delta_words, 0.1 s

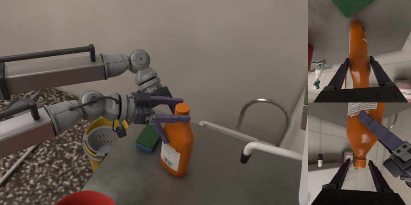R 103 548 598, 96 20 21, -21 0 98, 56. L 94 657 610, 48 65 -58, 77 0 64, 60. Camera 793, 3 66 75, 100 -5 0

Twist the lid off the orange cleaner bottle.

R up 1 cw 6 L up 1 close 10
